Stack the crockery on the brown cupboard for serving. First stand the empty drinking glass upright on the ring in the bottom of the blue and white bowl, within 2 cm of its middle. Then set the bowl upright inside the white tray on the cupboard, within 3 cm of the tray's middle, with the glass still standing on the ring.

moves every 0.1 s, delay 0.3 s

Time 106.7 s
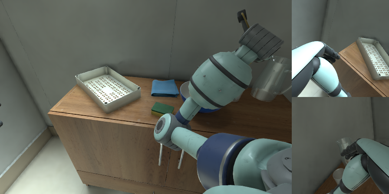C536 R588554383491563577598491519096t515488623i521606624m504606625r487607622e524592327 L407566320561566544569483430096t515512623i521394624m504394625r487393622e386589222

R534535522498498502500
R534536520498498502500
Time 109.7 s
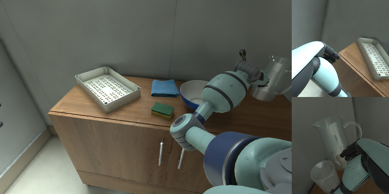C536 R624592411513567573599499483095t515492624i521602625m504602625r488602622e536593329 L407566320561566544569483430096t515512623i521394624m504394625r487393622e386589222

R502500510502519499500
R502500510502518500500
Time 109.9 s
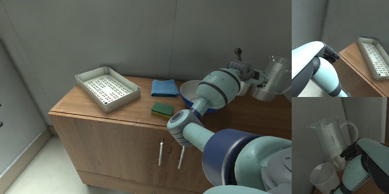C536 R624593413523566571595500470095t515492624i521602625m504602625r488602622e533590331 L407566320561566544569483430096t515512623i521394624m504394625r487393622e386589222

R502500508501517500500
R502500506501514500500
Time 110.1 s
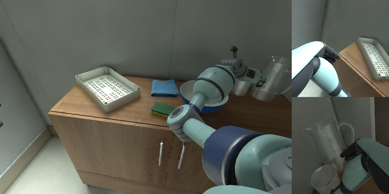C536 R625593416535565567589499454095t515492624i521602625m504602625r488602622e534586334 L407566320561566544569483430096t515512623i521394624m504394625r487393622e386589222

R502500504501511500500
R502500502501507500500
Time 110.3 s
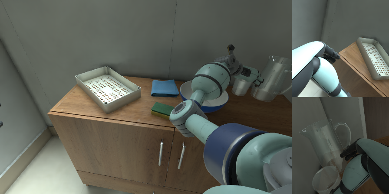C536 R625593418541565564584500446095t515492624i521602625m504602625r488602622e535584335 L407566320561566544569483430096t515512623i521394624m504394625r487393622e386589222

hold
R500499499
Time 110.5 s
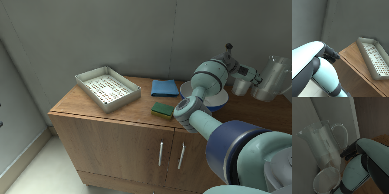C536 R626593419549564559577500436095t515492624i521602625m504602625r488602622e540581337 L407566320561566544569483430096t515512623i521394624m504394625r487393622e386589222

R500499499500500500500
hold
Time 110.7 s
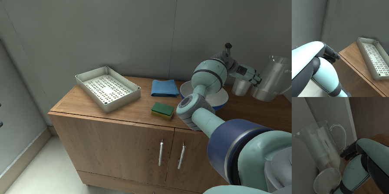C536 R626594420551564558575500434095t515492624i521602625m504602625r488602622e541580338 L407566320561566544569483430096t515512623i521394624m504394625r487393622e386589222

hold
R503506502
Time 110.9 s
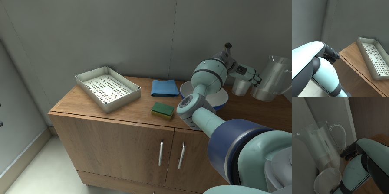C536 R626593420551564558575500434095t515492624i521602625m504602625r488602622e541580338 L407566320561566544569483430096t515512623i521394624m504394625r487393622e386589222

R507513507
R509518510
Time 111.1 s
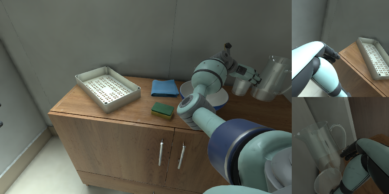C536 R626593420551564557575500434095t515492624i521602625m504602625r488602622e541580338 L407566320561566544569483430096t515512623i521394624m504394625r487393622e386589222

R510519510
R509518508500499501500
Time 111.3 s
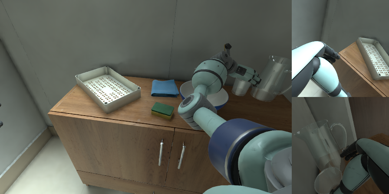C536 R627596422551564557575500434095t515492624i521602625m504602625r488602622e544579338 L407566320561566544569483430096t515512623i521394624m504394625r487393622e386589222

R507514506
R506511505
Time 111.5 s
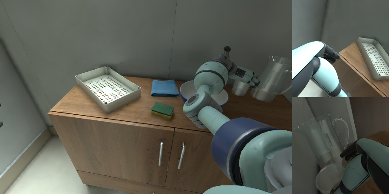C536 R629600424551564557575500434095t515492624i521602625m504602625r488602622e549578339 L407566320561566544569483430096t515512623i521394624m504394625r487393622e386589222

R505509503
R503505500
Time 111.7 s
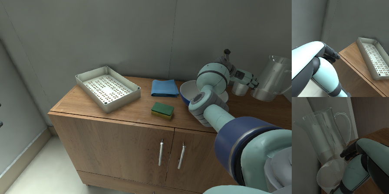C536 R630603426550564557575500434095t515492624i521602625m504602625r488602622e551577339 L407566320561566544569483430096t515512623i521394624m504394625r487393622e386589222

hold
R499499496
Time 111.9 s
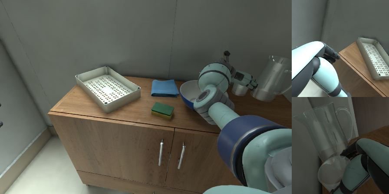C536 R632606428550564557575500434095t515492624i521602625m504602625r488602622e555575340 L407566320561566544569483430096t515512623i521394624m504394625r487393622e386589222

Rt500503500i500498500m500498500r500498500
Rt500507500i500494500m500495500r500495500
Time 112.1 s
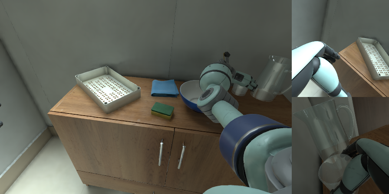C536 R632607428550565557575500434095t515492624i521602625m504602625r488602622e557574340 L407566320561566544569483430096t515512623i521394624m504394625r487393622e386589222

Rt500510500i500492500m500492500r500492500
Rt500511500i500490500m500490500r500490500
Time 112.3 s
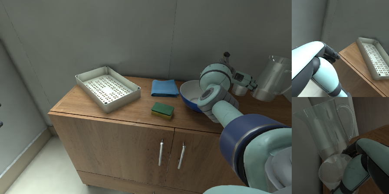C536 R632607428550565558575500434094t515492624i521601625m504602625r488602622e557574340 L407566320561566544569483430096t515512623i521394624m504394625r487393622e386589222

Rt500506500i500490500m500489500r500490500
Rt500506500i500501500m500495500r500495500
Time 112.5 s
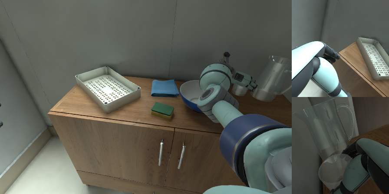C536 R632607428550565558575500434083t515499624i521595626m504597625r488597622e557574340 L407566320561566544569483430096t515512623i521394624m504394625r487393622e386589222

Rt500506500i500499500m500501500r500496500
Rt500516500i500495500m500499500
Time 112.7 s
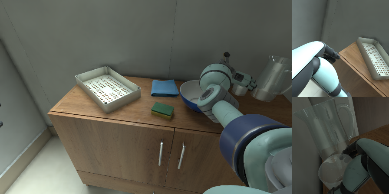C536 R632607428550565558575500434073t515503624i521591625m504591625r488591622e557574340 L407566320561566544569483430096t515512623i521394624m504394625r487393622e386589222

Rt501523499i500488500m500495499
Rt501525498i500486500m500493499
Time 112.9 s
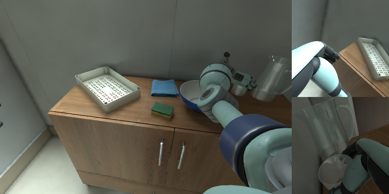C536 R632607428550565558575500434073t515503624i521592625m504591625r488588622e557574340 L407566320561566544569483430096t515512623i521394624m504394625r487393622e386589222

Rm500492499r500498500
hold
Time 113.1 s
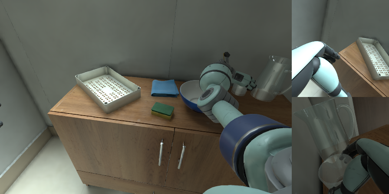C536 R632607428550565558575500434071t515506624i521592625m504591625r488587622e557574340 L407566320561566544569483430096t515512623i521394624m504394625r487393622e386589222

Ri499486500m500492500
Rr500497500
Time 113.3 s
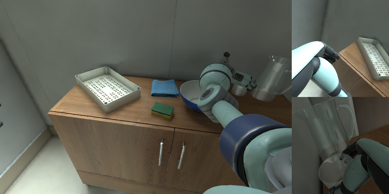C536 R632607428550565558575500434070t515506624i521591625m504591625r488587622e557574340 L407566320561566544569483430096t515512623i521394624m504394625r487393622e386589222

hold
hold
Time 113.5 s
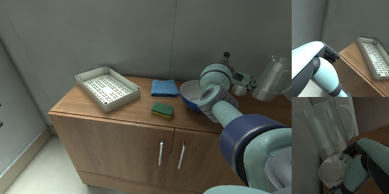C536 R632607428550565558575500434070t515506624i521591625m504591625r488587622e557574340 L407566320561566544569483430096t515512623i521394624m504394625r487393622e386589222

hold
R499498495
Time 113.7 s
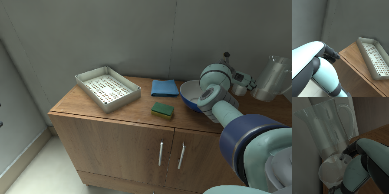C536 R632607428550565558575500434070t515506624i521591625m504591625r487586622e557574340 L407566320561566544569483430096t515512623i521394624m504394625r487393622e386589222

hold
hold
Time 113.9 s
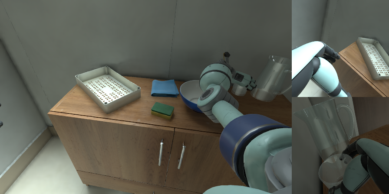C536 R632607428550565558575500434070t515506624i521591625m504591625r487586622e557574340 L407566320561566544569483430096t515512623i521394624m504394625r487393622e386589222

hold
R499496495 L501497498
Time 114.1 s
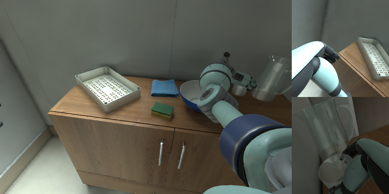C536 R632607428550565558575500434070t515506624i520591625m504591625r487586622e557574340 L407566320561566544569483430096t515512623i521394624m504394625r487393622e386589222

R499490495e502486502 L501491499e502492504
R499482496e503476502 L501483499e502484504
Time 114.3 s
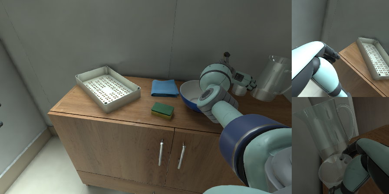C536 R632607428550565558575500434070t515506624i520591625m504591625r487586622e557574340 L407566320561566544569483430096t515512623i521394624m504394625r487393622e386589222

R499473496e503470503 L501475498e501477504
R499470494e501472502 L501473497e501476505
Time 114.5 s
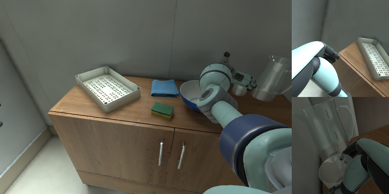C536 R632607428550565557575500434070t515506624i520591625m504591625r487586622e557574340 L407566320561566544569483430096t515512623i521394624m504394625r487393622e386589222

R499471495e502472502 L500474498e501476505
R499474496e504472502 L500476499e501478505
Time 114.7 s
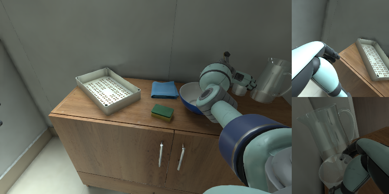C536 R632606428550565558575500434070t515506624i520591625m504591625r487586622e556574340 L407565320561566544569483430096t515512623i521394624m504394625r487393622e386589222

R500478496e504473502 L501480499e502480504
R500479495e504473502 L501480499e502480504
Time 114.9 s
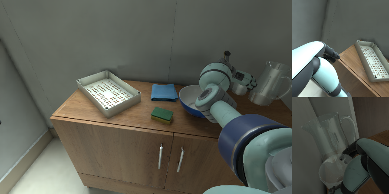C536 R632605428550565558575500434070t515506624i520591625m504591625r487586622e556574340 L407564320561566544569483430096t515512623i521394624m504394625r487393622e385588223

R499479495e504472502 L501480498e502480503
R499479495e505472502 L501480498e502480502
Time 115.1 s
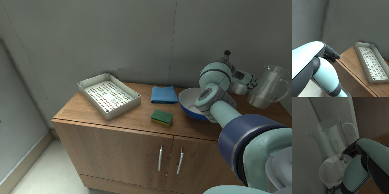C536 R632605428550565558575500434070t515506624i520591625m504591625r487586622e556574340 L407564319561566544569483430096t515512623i521394624m504394625r487393622e385588223

R499484495e507472502 L501485498e503483501
R500491496
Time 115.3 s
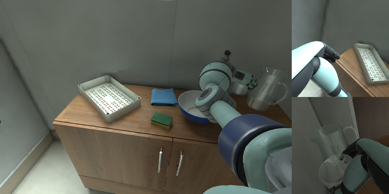C536 R632605428550565558575500434070t515506624i520591625m504591625r487586622e556574340 L407564319561566544569483430096t515512623i521394624m504394625r487393622e386588223

hold
hold
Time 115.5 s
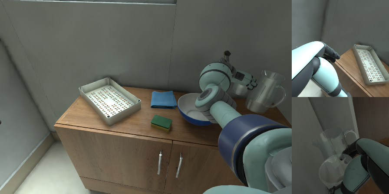C536 R632606428550565558575500434070t515506624i520591625m504591625r487586622e556574340 L407566319561566544569483430096t515512623i521394624m504394625r487393622e386589222

hold
R498496495
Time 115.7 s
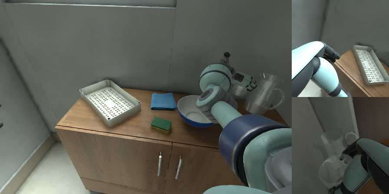C536 R632607428550565558575500434070t515506624i520591625m504591625r487586622e557574340 L407567319561566544569483430096t515512623i521394624m504394625r487393622e386590222

R497496494
R492495492
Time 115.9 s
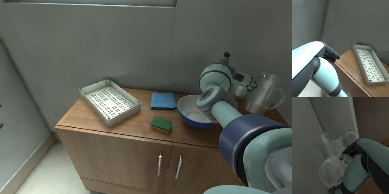C536 R632607428550565558575500434070t515506624i520591625m504591625r487586622e557574340 L407567319561566544569483430096t515512623i521394624m504394625r487393622e386589222

R486494490500499500500
R481494489500495500500
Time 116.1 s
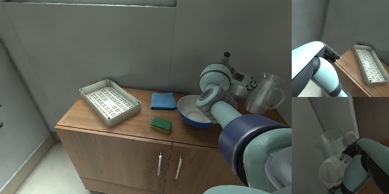C536 R632607428550565558575500434070t515506624i520591625m504591625r487586622e556575339 L407567319561566544569483430096t515512623i521394624m504394625r487393622e386589222

R479493488500490500500
R476493485500486500500
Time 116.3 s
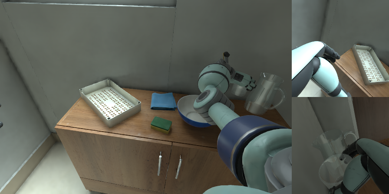C536 R630606427550565558575500434070t515506624i520591625m504591625r487586622e555576339 L407566319561566544569483430096t515512623i521394624m504394625r487393622e386589222

R474493483500484500500
R472493481500483500500
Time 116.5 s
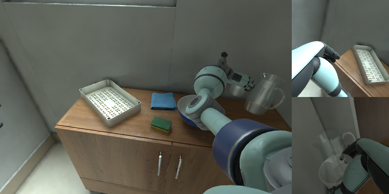C536 R625605425546565561580500440070t515506624i520591625m504591625r487586622e544583336 L407567319561566544569483430096t515512623i521394624m504394625r487393622e386589222

R471493481500483500500
R471495482500482500500
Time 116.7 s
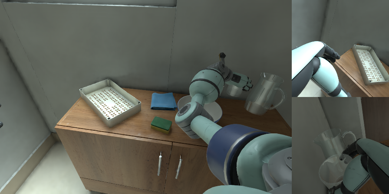C536 R619604422538565566587500450070t515506624i520591625m504591625r487586622e536588332 L407566319561566544569483430096t515512623i521394624m504394625r487393622e386589222

R471496482500482500500
R472496482500482500500
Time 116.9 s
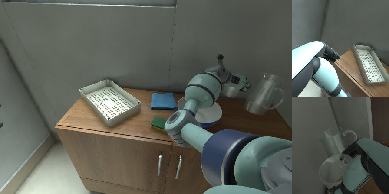C536 R612603419529564571592500462070t515506624i520591625m504591625r487586622e528592328 L407566319561566544569483430096t515512623i521394624m504394625r487393622e386589222

R472497482500483500500
R472498482500482500500
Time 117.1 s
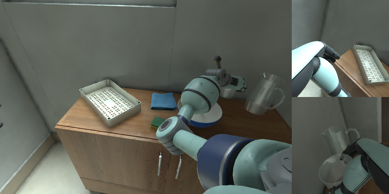C536 R606602416519564574597500475070t515506624i520591625m504591625r487586622e522596323 L407566319561566544569483430096t515512623i521394624m504394625r487393622e386589222

R472499483500482500500
R473500483500483500500e503522476
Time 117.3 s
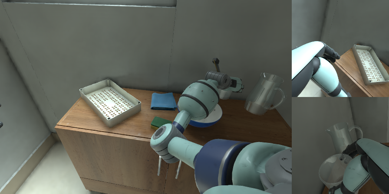C536 R599602412510564576599500487070t515506624i520591625m504591625r487586622e518599319 L407566319561566544569483430096t515512623i521394624m504394625r487393622e386589222

R472501484500482501500i501485501e511526474
R472503484500482501500e517526474
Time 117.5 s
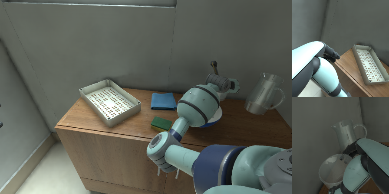C536 R594602410502564577600500498070t515506624i520591625m504591625r487586622e517601316 L407566319561566544569483430096t515512623i521394624m504394625r487393622e386589222

R472503484500482501500e518524474
R475503485500484500500e520520477
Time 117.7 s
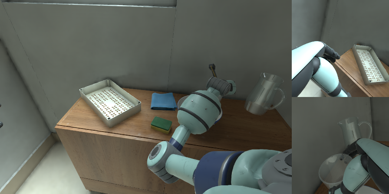C536 R586602406490564576599500514070t515506624i521591625m504591625r487586622e519609308 L407567319561566544569483430096t515512623i521394624m504394625r487393622e386589222

R479501487500486500500e515514483
R484501490500489501500e511509489
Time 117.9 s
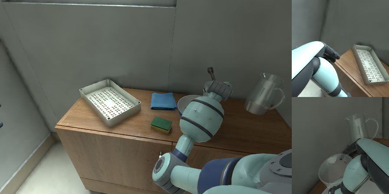C536 R581603404482564575597500523070t515506624i521591626m504591625r487586622e521612305 L407566319561566544569483430096t515512623i521394624m504394625r487393622e386589222

R490500493500493501500e509505493
R495500495500496500500e506503497
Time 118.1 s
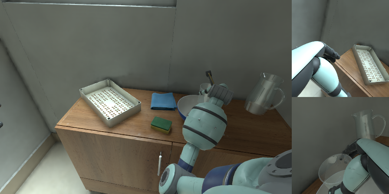C536 R574603400472564572593499536070t515506624i521591626m504591625r487586622e527618297 L407566319561566544569483430096t515512623i521394624m504394625r487393622e386589222

Re501500501
hold
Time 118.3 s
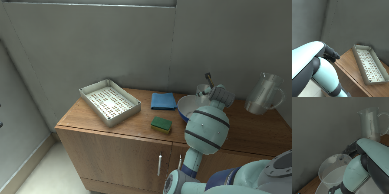C536 R571604399468564570591500542070t515506624i521591626m504591625r487586622e530620295 L407566319561566544569483430096t515512623i521394624m504394625r487393622e386589222

R501498499500500501500
hold
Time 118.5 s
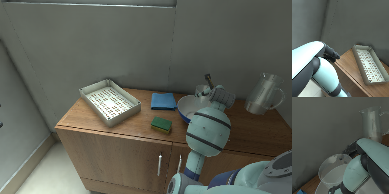C536 R570604399467564569590499543070t515506624i521591626m504591625r487586622e530620294 L407566319561566544569483430096t515512623i521394624m504394625r487393622e386589222

hold
R499503497e501501497
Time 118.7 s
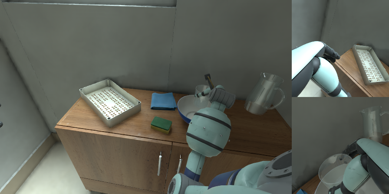C536 R570604399467564569590500543070t515506624i521591626m504591625r487586622e531621294 L407566319561566544569483430096t515512623i521394624m504394625r487393622e386589222

R496511496e507506489
R496522495e514510481
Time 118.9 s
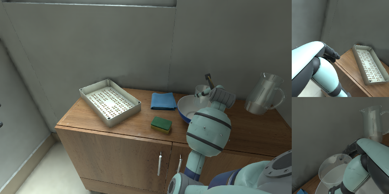C536 R570604399467564569590500543070t515506624i521591626m504591625r487586622e531620294 L407566319561566544569483430096t515512623i521394624m504394625r487393622e386589222

R497533496e520512476
R499537497e525510476
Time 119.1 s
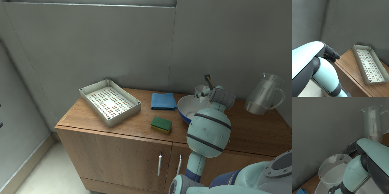C536 R569606398467564569590500543070t515506624i521591626m504591625r487586622e533622291 L407566319561566544569483430096t515512623i521394624m504394625r487393622e386589222

R500536498e526507480
R501528498t503524498i499486500e524504487
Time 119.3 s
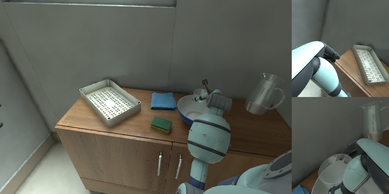C536 R569611398467564569590500543070t515506624i521591626m504591625r487586622e535623288 L407566319561566544569483430096t515512623i521394624m504394625r487393622e386589222

R500520498e520502493
R501513499e514501498
